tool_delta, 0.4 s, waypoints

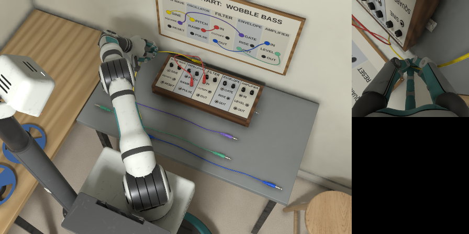R -140 1448 1111, 66 70 29, -58 21 79, 2, tips 0 -8 146, 9 -3 146, 6 9 146, -5 7 145, -9 -3 145. Base. Camera 2347, -3 88 48, 100 3 0

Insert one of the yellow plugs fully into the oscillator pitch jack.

R494530434497499496498t500507496i490503494m495492495r504494495l508502495 B500500500
